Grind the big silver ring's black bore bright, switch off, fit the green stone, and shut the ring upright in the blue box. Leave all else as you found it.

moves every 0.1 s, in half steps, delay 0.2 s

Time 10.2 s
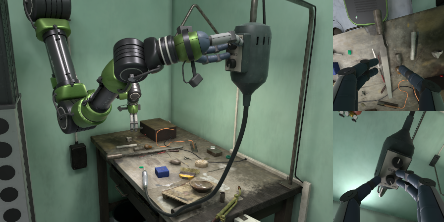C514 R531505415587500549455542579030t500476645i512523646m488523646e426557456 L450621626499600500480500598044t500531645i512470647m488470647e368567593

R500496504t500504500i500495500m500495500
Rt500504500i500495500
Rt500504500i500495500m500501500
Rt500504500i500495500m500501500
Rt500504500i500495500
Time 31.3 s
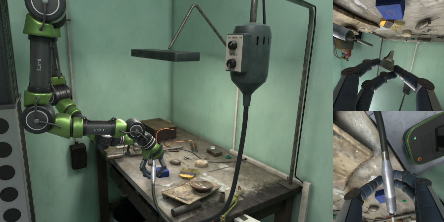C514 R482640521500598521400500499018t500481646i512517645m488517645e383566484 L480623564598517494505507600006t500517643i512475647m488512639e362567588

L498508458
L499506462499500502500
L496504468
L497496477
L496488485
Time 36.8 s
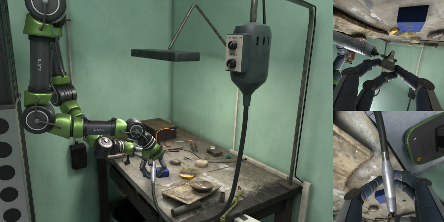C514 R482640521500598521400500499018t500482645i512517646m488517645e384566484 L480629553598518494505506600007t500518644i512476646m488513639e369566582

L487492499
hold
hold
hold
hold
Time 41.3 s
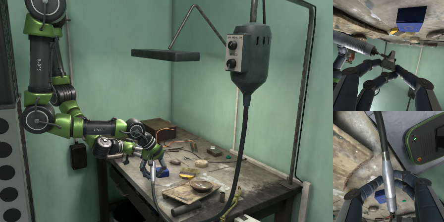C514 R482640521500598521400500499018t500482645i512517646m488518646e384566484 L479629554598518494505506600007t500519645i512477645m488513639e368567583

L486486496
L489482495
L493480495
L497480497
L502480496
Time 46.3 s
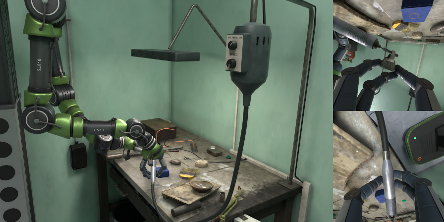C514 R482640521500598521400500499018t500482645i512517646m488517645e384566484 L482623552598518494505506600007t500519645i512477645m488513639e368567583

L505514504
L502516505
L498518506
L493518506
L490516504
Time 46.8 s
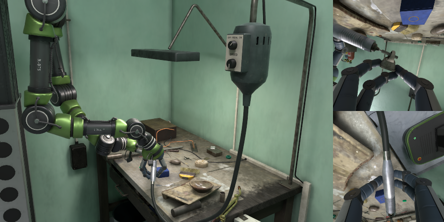C514 R482640521500598521400500499018t500482645i512518646m488517645e384566484 L484625553598518493505506600007t500519645i512477645m488513639e370566582

L488512503
L486510503
L482506501
L480502500
L478498500
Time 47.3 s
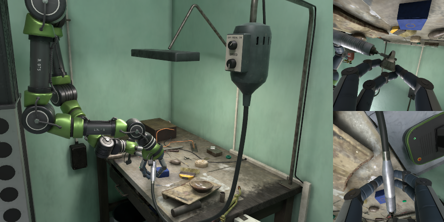C514 R482640521500598521400500499018t500482645i512517646m488518646e384566484 L482629554598518494505507600007t500519645i512477645m488513639e371566581

L478496500
L480494500
L483492499
L486488498
L486486496
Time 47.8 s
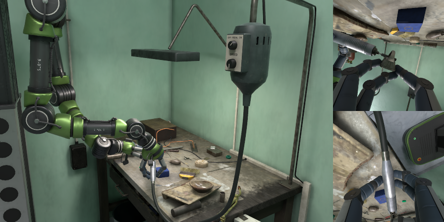C514 R482640521500598521400500499018t500482645i512517646m488518646e384566484 L479628553598518494505507600007t500519645i512477645m488513639e368567583

L489482495
L493480495
L497480497
L502480496
L505482498
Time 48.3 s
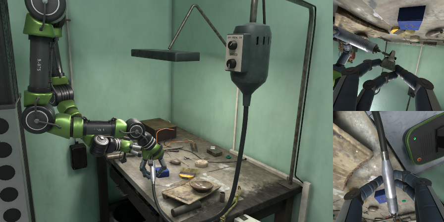C514 R482640521500598521400500498018t500482645i512517646m488518646e383566484 L477625553598518494505506600007t500519645i512477645m488513639e365567585

L510482498
L512486498
L514488497
L513492499
L515496500
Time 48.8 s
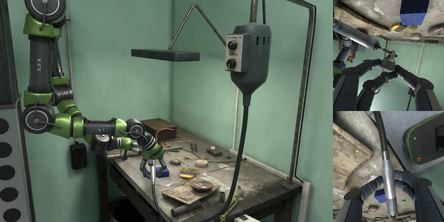C514 R482640521500598521400500498018t500482645i512517646m488518645e384566484 L479623552598518494505506600007t500519645i512477645m488513639e365567585

L512504503t500475488i500533484
L507512503
L498516504
L491514505
L489508511
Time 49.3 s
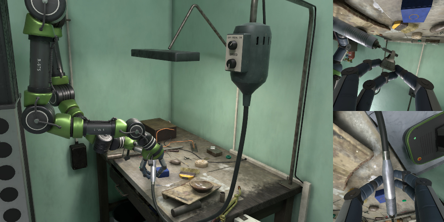C514 R482640521500598521400500499018t500482645i512517646m488518645e384566484 L482623552598518494505506600006t500519645i512477645m488513639e368567583

L490502518
L494494530
L496490540
L496488550
L495486557
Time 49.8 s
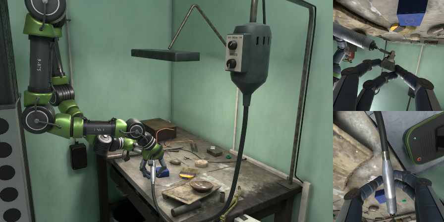C514 R482640521500598521400500499018t500482645i512517646m488518645e384566484 L481624555598518493505506600006t500519645i512477645m488513639e365567585

L495484557
L496486555
L497488538501500498500
L497494523
hold
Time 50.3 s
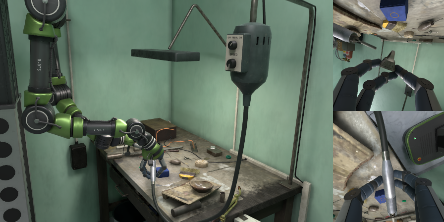C514 R482640521500598521400500499018t500482645i512517646m488518645e384566484 L480622566598519493506507600006t500519645i512477645m488513639e359568590

hold
hold
R484514528489496500500 L461494516491510496500
R469532558478492500500 L424490531482522492500
R456546583468490497500 L390488544476530490500
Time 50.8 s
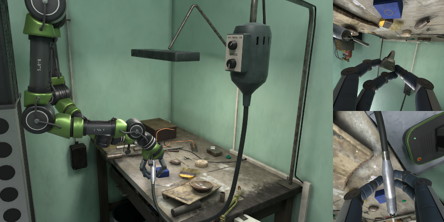C514 R482640521500598521400500499018t500482645i512517646m488518645e384566484 L480621568598518493506506600006t500519645i512477645m488513639e358568591

R451548590467488497500 L380484547472534488500
R458546578471490496500 L379482549471536487500
R468542560477492497500 L385484545472534488500
R481540535 L416492529480526491500
R488536517 L449498513
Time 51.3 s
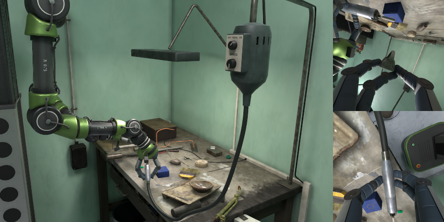C514 R474649535500600501400500492018t500482645i512517646m488518645e392567483 L460619576595508471527521594006t500519645i512477645m488513639e331563600

R496534505
R497532501
R498522499
hold
hold
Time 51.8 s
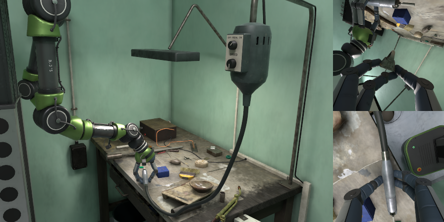C514 R472657538501600497400500491018t500482645i512517646m488518646e395568486 L452618578593503462536527590006t500519645i512477645m488513639e325561598

hold
hold
hold
hold
L503498499
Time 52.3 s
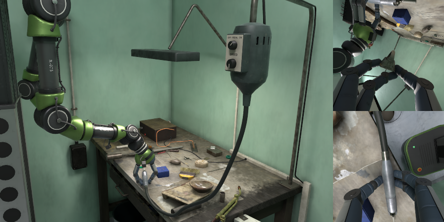C514 R472657538501600497400500490018t500482645i512517646m488518646e395568486 L451618578593503462536527590006t500519645i512477645m488513639e325561598

hold
hold
hold
R501502498t500523489i500480491m500482493
Rt500508497i500493498m500493498
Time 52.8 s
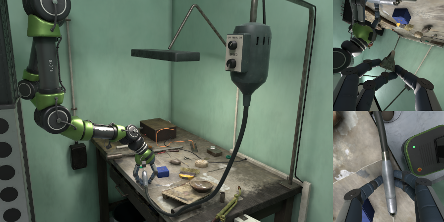C514 R472657538501600497400500490018t500482645i512517646m488518646e395568486 L452618578593503462536527590006t500519645i512477645m488513639e325562598

Rt500499500i500501500m500501500
R498502499t500498500i500502500m500502500
Rt500498500i500503500m500503500
Rt500497500i500503500m500503500
hold
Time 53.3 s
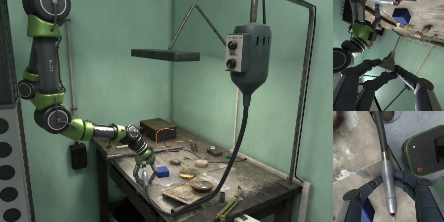C514 R472658538501600497400500491023t500479645i512519646m488520646e395568486 L452618578593503462536527590006t500519645i512477645m488513639e325562598

Rm500501500
Ri500501500
R500488500
R500474500
R500450500
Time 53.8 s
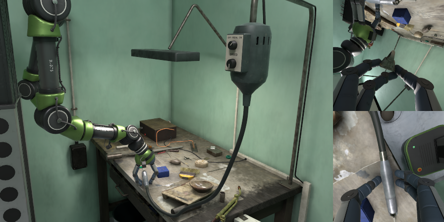C514 R472658538501600497400500491028t500477645i512522646m488522646e395568486 L452618578593503462536527590006t500519645i512477645m488513639e325562598

R503434497501504503500t500499500i500501500m500501500
R528428486504522515500
R555432473512544529500t500499500i500501500
R578430459519560536500t500499500
R588426446527568540500
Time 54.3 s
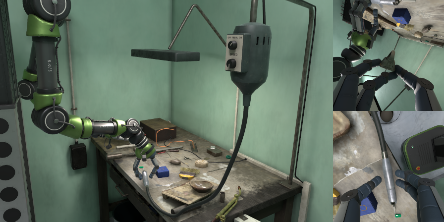C514 R474648537497600499400497496030t500476645i512523646m488523646e395568486 L452618578593503462536527590006t500519645i512477645m488513639e325562598

R590416432533570536500
R590406421539570532500
R586398411542570524500
R581392402544568519500
R573388396542564514500
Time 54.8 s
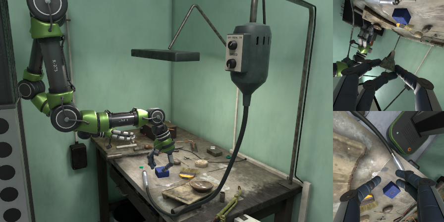C514 R491632527477594526413469537031t500475645i512523646m488523646e408567491 L452618578593503462536527589006t500519645i512477645m488513639e325562598

R568386392542562509500
R559388386541558506500 L498500499
R552388383538556503500
R545388380537552500500
R537386379536550498500
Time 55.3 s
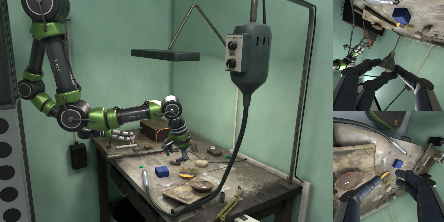C514 R506610507489579560438448558031t500475645i512523646m488523646e416566487 L452618578593503462536527590006t500519645i512477645m488513639e325562598

R528386377535548495500
R520386376533548494500
R512388375532546492500
R508388375530546491500
R499388374530544491500
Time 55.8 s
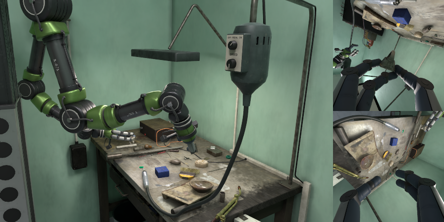C514 R514587483515562577457434562031t500475645i512523646m488523646e421564479 L452618578593503462536527590006t500519645i512477645m488513639e325562598

R495386374528544490500
R490386376528542490500
R487386377529542488500
R484384380529542488500
R481382381527542488500
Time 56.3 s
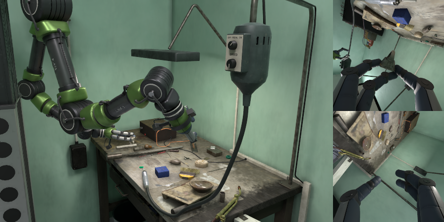C514 R515564458543544579471424558031t500475645i512523646m488523646e423562469 L452618578593503462536527590006t500519645i512477645m488513639e325562598

R482380384526540489500
R483378386528540490500
R490376391529540488500
R497374394531540489500
R509370402533538488500
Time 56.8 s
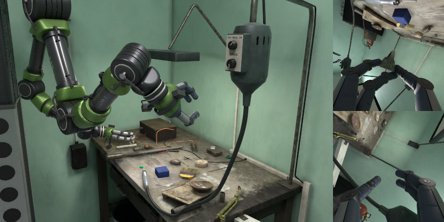C514 R513540434567526570481415550031t500475645i512523646m488523646e425558456 L452618578593503462536527590006t500519645i512477645m488513639e325562598

R522366407535534489500
R541364420536530492500
R558370436535528493500
R569406471526520496500
R571446506
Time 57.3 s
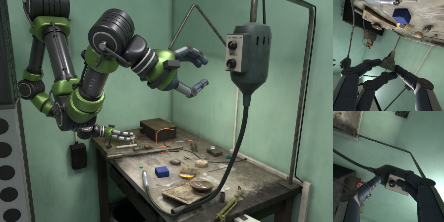C514 R517514414583506555485407533031t500475645i512523646m488523646e431548442 L452618578593503462536527590006t500519645i512477645m488513639e325562598

R561478526
R547492529
R527496518501500498500
hold
hold
